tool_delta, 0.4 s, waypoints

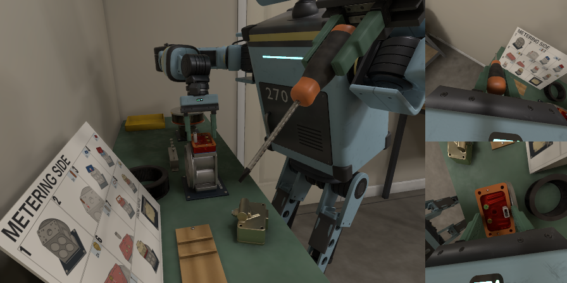R -40 266 772, 6 96 -27, -98 0 -19, 65. L 129 23 317, -62 68 -39, -53 0 85, 29. Base. Camera 1276, -1 35 94, 100 3 0

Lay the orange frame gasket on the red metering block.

R499500500500500500510 L500500500500500500482
